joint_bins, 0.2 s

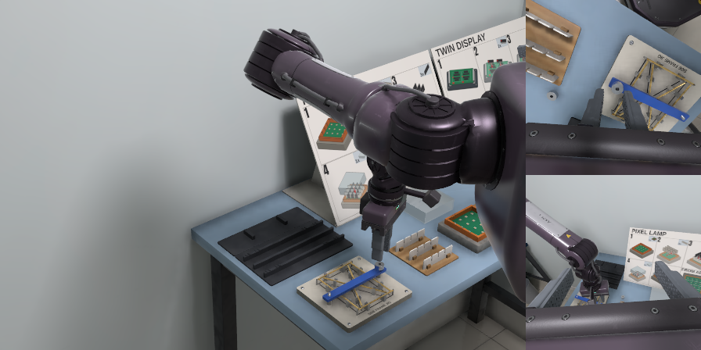R joints 51 54 -28 140 -58 -11 -78, 429 -11 463, 49 79 -37, 85 -53 -2, 110. L joints 94 38 -126 102 -56 -4 -150, 438 190 70, 0 0 -100, -85 53 0, 25. Torso joints 812. Base. Camera -803 468 991, 86 -3 -51, -4 -100 0

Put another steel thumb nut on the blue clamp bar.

128 128 128 128 128 128 128 255 122 127 144 118 115 130 193 73 128 128 128 128
